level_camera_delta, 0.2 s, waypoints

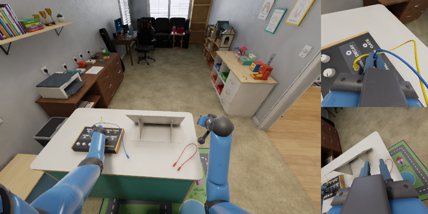R 233 523 450, 2 71 71, 92 27 -29, 30. L -526 803 608, -58 60 56, 69 -1 72, 11. Base. Camera 887, 0 67 74, 100 0 0

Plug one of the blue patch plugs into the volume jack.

R500501500499500500500 L500506500498500500490 B500500500
